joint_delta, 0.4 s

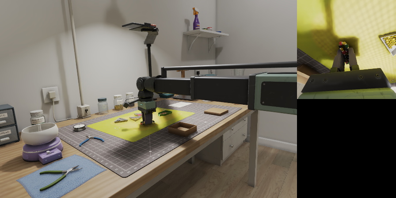R joints 5 172 172 0 -90 -76, 790 -59 23, -1 0 -100, 95 -32 -1, 15. Torso joints 496. Base. Camera 161 552 293, 70 -70 -18, -71 -70 -6

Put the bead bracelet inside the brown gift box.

R500500500500500500497 T547 B500500500
